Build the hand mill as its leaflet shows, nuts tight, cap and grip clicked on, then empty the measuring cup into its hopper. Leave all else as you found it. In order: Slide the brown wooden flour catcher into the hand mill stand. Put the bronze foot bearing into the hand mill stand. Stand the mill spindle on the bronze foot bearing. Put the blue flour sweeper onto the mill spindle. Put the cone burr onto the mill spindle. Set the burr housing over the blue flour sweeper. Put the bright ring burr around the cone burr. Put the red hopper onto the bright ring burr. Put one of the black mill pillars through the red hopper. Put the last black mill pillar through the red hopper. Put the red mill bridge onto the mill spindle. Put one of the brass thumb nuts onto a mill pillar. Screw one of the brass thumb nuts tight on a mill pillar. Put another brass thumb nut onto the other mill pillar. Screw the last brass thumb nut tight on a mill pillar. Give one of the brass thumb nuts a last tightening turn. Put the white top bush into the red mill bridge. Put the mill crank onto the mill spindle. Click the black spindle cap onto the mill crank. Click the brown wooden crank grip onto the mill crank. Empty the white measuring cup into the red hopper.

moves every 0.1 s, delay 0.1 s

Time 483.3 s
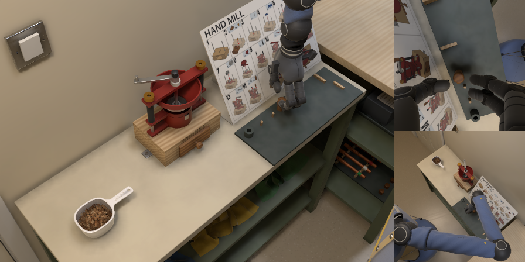C551 R564759493500600499535499406036t500470659i515529660m485529660e656625524

hold
R501499498
hold
hold
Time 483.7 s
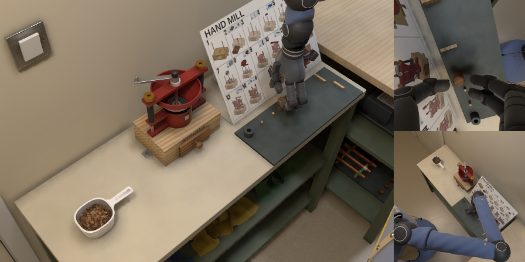C551 R565759493500600499535499406036t500470659i515529660m485529660e657627524

R500498499
hold
R499499499
R499506500
R498512501501501500500e497510501
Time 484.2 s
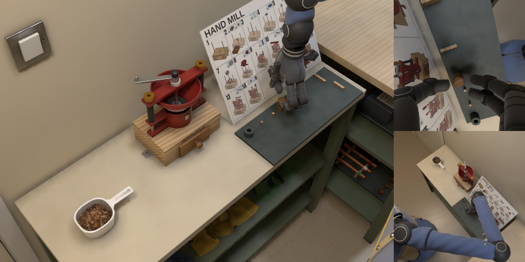C551 R565759493500600499535499406036t500470659i515529660m485529660e657627524

R499515501
R500513500
R500507499e501512500
hold
